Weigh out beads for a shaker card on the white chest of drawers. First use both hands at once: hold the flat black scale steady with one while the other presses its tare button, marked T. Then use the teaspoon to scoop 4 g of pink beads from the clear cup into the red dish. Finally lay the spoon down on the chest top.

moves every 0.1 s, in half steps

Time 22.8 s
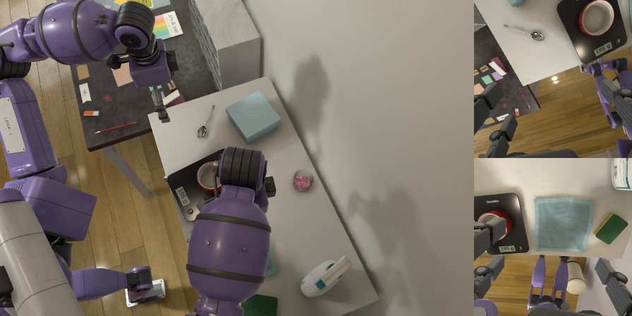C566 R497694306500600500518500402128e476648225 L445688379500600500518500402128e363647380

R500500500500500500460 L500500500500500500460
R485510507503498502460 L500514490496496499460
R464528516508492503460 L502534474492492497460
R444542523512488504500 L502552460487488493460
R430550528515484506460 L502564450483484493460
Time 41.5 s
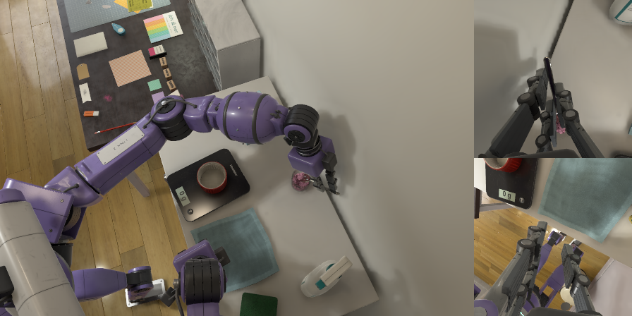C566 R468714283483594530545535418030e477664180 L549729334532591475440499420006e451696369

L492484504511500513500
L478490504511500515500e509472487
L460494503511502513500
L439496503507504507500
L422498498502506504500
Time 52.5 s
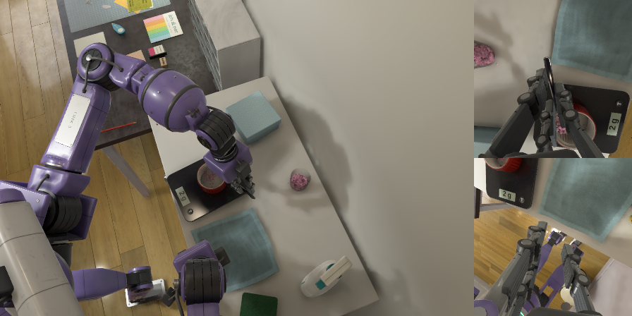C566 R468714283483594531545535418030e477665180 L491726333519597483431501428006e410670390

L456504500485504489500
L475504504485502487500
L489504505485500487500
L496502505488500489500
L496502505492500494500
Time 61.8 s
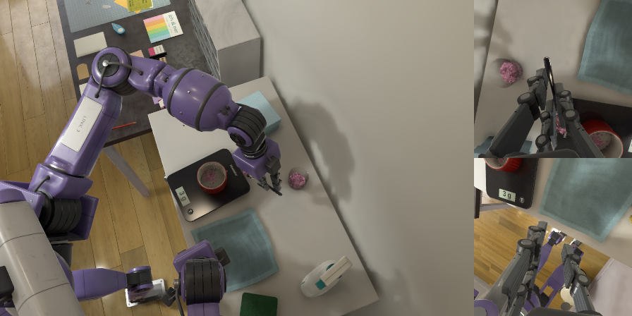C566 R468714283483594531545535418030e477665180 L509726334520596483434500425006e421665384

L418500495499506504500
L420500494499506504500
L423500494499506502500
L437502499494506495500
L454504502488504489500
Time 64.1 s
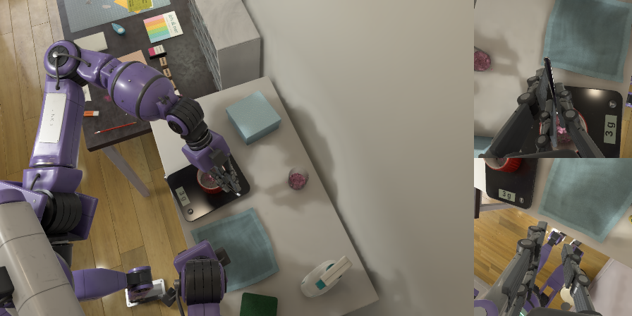C566 R468714282483594531545535418030e477665180 L484727334535586463429499429006e387673395

L486492512478500476500
L487494515478500476500
L488494513478500479500
L489498512482500484500
L491498509487500488500
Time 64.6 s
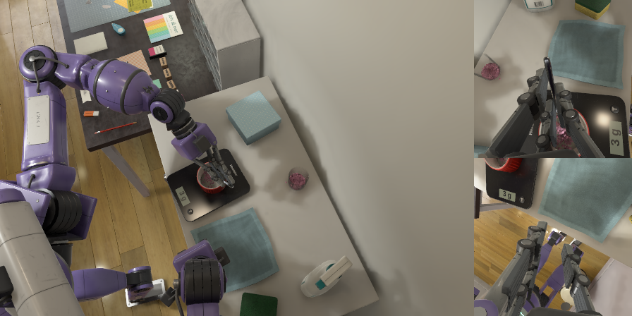C566 R468714283483594531545535418030e477665180 L480725338551569448429499429006e369677396

hold
hold
hold
hold
hold
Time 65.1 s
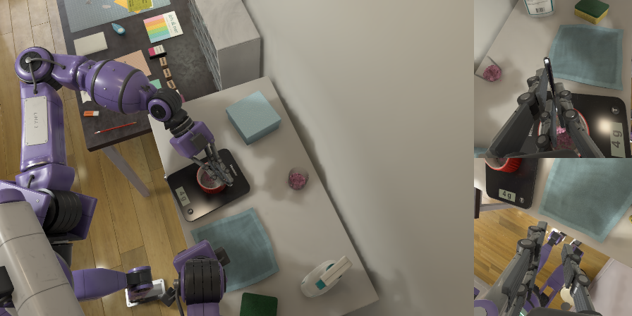C566 R468714283483594530545535418030e477665180 L480725338552566446429498430006e367678395

hold
L500500500
L501496498502500501500
L505484496509500509500
L516472492515500513500
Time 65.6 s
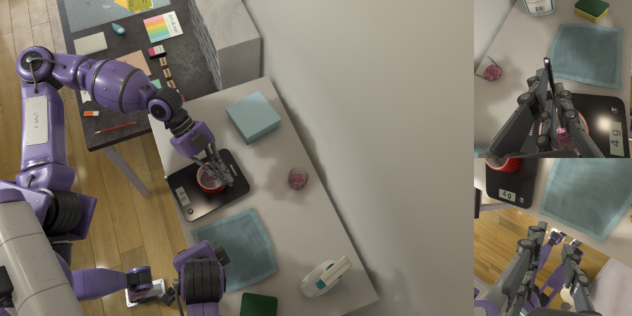C566 R468714283483594530545535418030e477665180 L480724338552567447429498430006e369677396

L541470491515498513500
L566476491510496510500
L584488497505494506500
L593496498502494501500
L596498500500494497500e582480486
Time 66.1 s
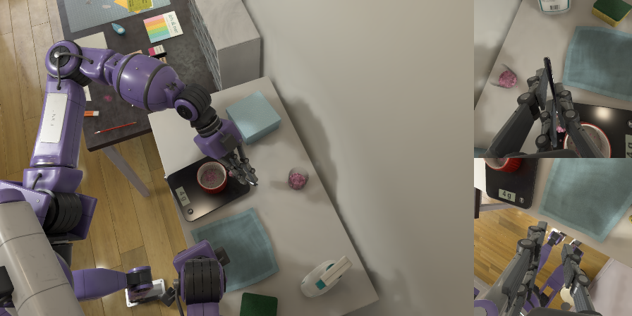C566 R468714283483594530545535418030e477664180 L498718336546577455432499427006e391672395

L596498500498492496500e580482482
L596498500498492496500e580488479
L596502500498492499500
L596498500500494497500
L596500500500494497500
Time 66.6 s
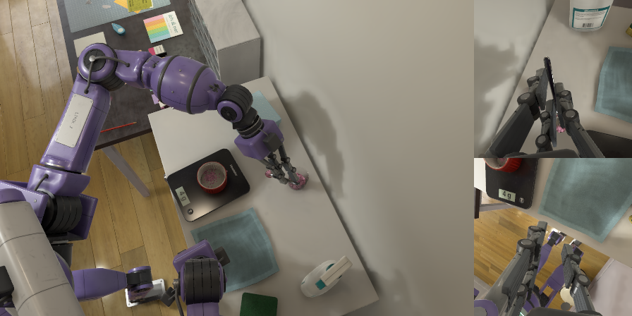C566 R468714283483594530545535418030e477665180 L525718336549575457436498423006e414669389

L596500500500492497500
L586504501497492493500e561504470
L558514505492494487500
L529524511487496481500
L501530516482498474500
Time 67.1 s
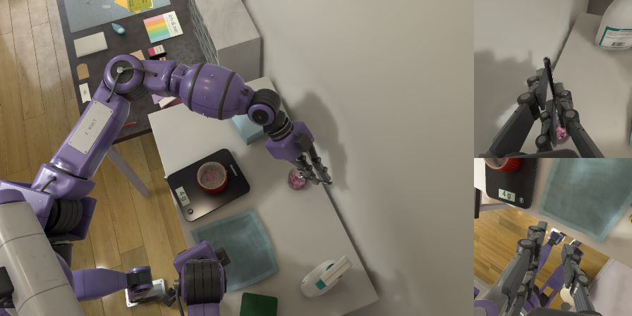C566 R469714282483594531545535418030e477664180 L544721337557569455439498420006e426673384

L485524517480500473500
L480510518478500472500
L481500516478500472500
L483500517482500474500
L485502514484500478500
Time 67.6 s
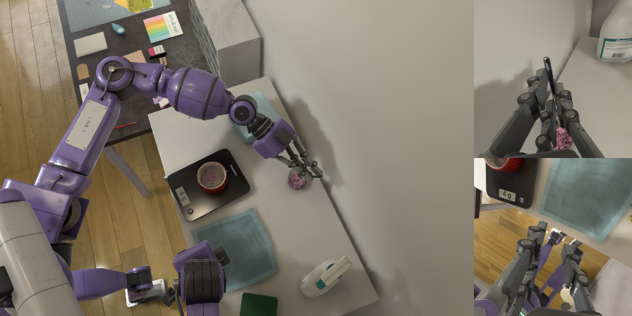C566 R468714283483594531545535418030e477665180 L540724340570545445439498421006e414685393

L487502511487500483500e474542516
L491500506491500489500e482534511
Le491520506
L499498502
L500504500
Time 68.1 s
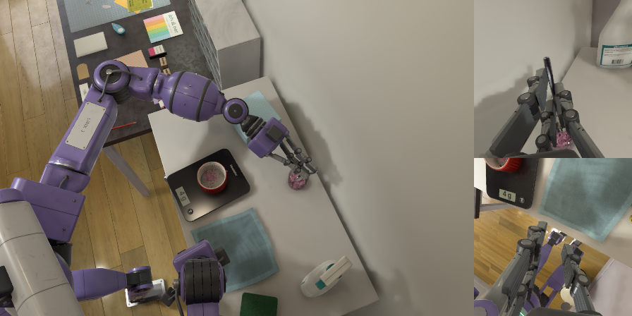C566 R468714283483594531545535418030e477665180 L537724342575533442439499421006e409692395

hold
hold
L504474495505500506500
L507450490511500513500
L503454490518504520500e519456487
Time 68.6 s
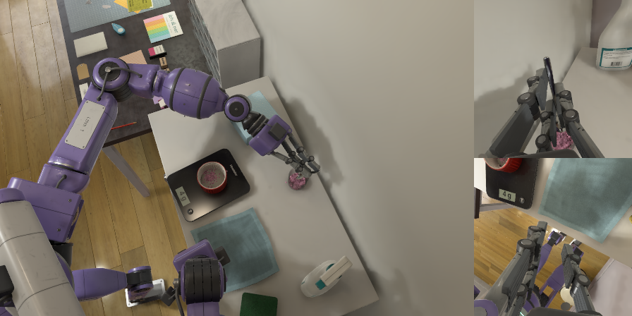C566 R468714283483594530545535418030e477664180 L538719341573538443439499421006e411687394

L493478493522506524500e522466486
L488496496527508524500e523468485
L485506494528510523500e527468483
L483510493528510523500e527474483
L482510494527510524500
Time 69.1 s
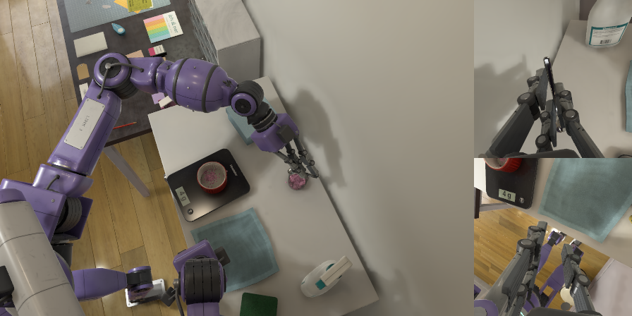C566 R468714283483594530545535418030e477665180 L535717339557565451433503426006e418678390

L479514495527510524500
L479514495525510523500
L476516495526510522500
L476518495528510523500
L475518497527510524500
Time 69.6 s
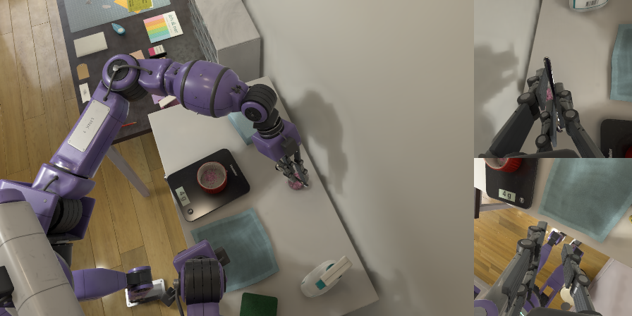C566 R468714283483594530545535418030e477665180 L529721338536587466425505434006e426674384

L475520497527512524500
L474522498527512524500
L472520502527510524500e533484472
L469522502528510523500e530482472
L467524501526510522500e529488474
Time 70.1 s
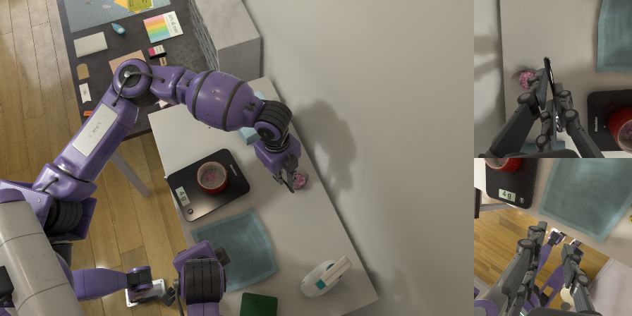C566 R468714283483594530545535418030e477664180 L521727338512598487418503443006e435670377

L469538502525510523500e528496476
L472552504522508521500
L483562503513506512500
L492570501
L499570502502500501500
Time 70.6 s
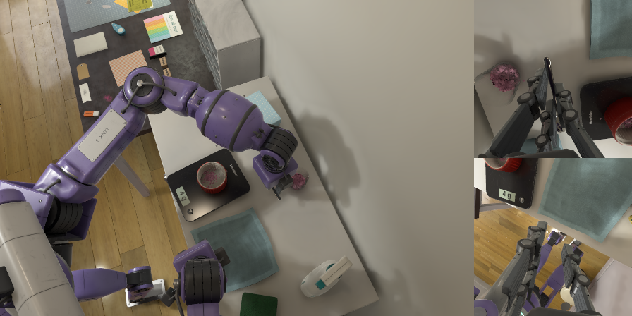C566 R468714282483594530545535418030e477665180 L515742339498600502414500449006e440673374

L500562500
L501544498
L500528500e503506500
L500512500
hold
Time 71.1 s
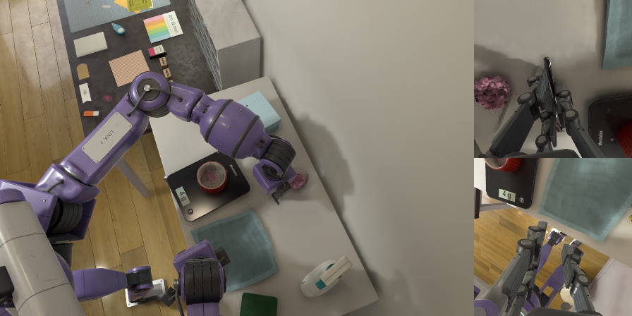C566 R468714283483594530545535418030e477665180 L515752339498600503414500449006e442677374

hold
hold
hold
L500500500500500500518
hold
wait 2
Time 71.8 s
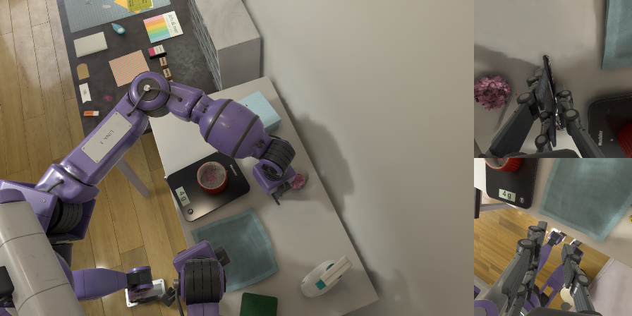C566 R468714283483594530545535418030e477665180 L515752339498600503414500449013e442677374

hold
hold
hold
hold
L500468500
L498436499
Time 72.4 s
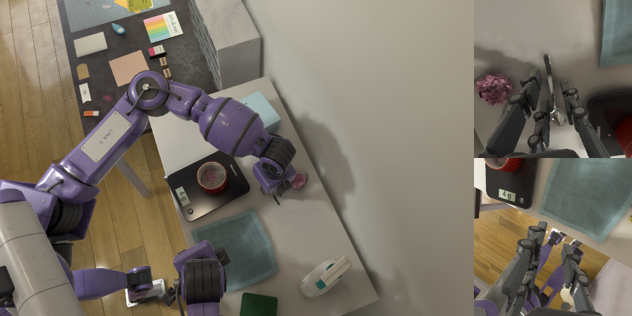C566 R469714283483594530545535418030e477665180 L515748339498600503414500449024e441676374

L489416495
L478410489e483460500
L472410484e481456499
L467416481
L470436483
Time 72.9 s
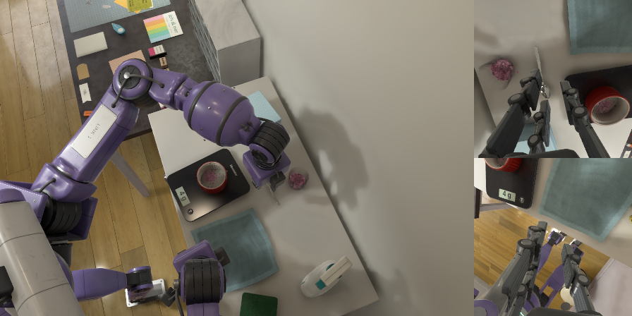C566 R468714282483594530545535418030e477665180 L508724335498600503414500449024e436666375

L478454489
L489476495
hold
hold
hold
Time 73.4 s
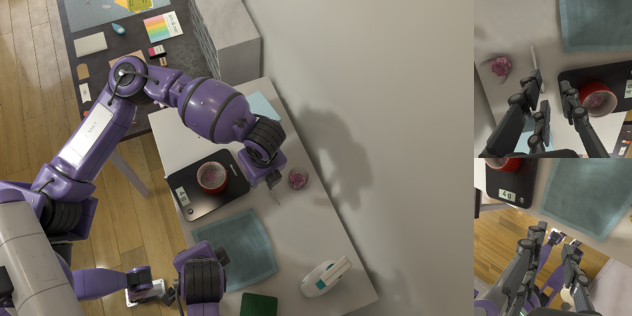C566 R468714283483594530545535418030e477665180 L506720334498600503414500449024e435664375

hold
hold
hold
hold
hold
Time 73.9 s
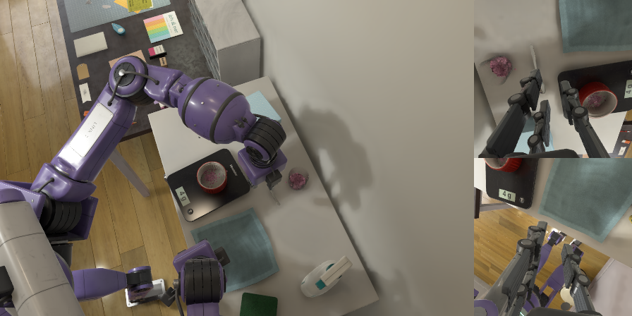C566 R468714283483594530545535418030e477665180 L506720334498600503414500449024e435664375

hold
hold
hold
hold
hold
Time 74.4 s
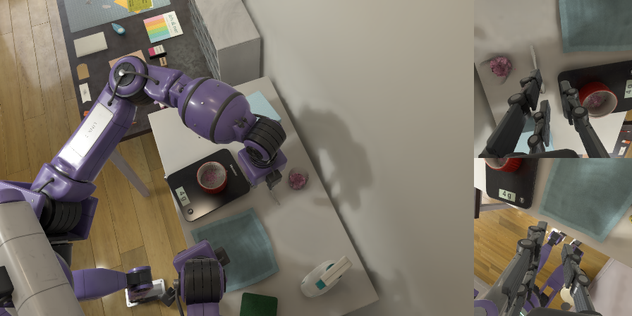C566 R468714283483594530545535418030e477665180 L506720334498600503414500449024e435664375

done
